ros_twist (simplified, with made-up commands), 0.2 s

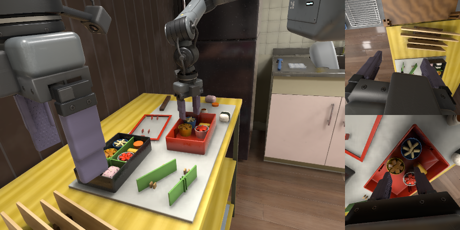R 377 -129 947, 0 0 -100, -70 -72 0, 53. L 420 420 1151, 0 0 -100, 90 -43 0, 94. Base. Camera 244 593 1279, 24 -88 -41, -97 -23 -8

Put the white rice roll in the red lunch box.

right_twist: {linear: {x: -0.138, y: -0.137, z: 0.013}, angular: {x: 0.00, y: -0.01, z: -1.09}}
right_gripper: {position: 0.053}
left_twist: {linear: {x: 0.000, y: 0.000, z: 0.000}, angular: {x: 0.00, y: 0.00, z: 0.00}}
left_gripper: {position: 0.094}
cmd_vel: {linear: {x: 0.000, y: 0.000}, angular: {z: 0.00}}
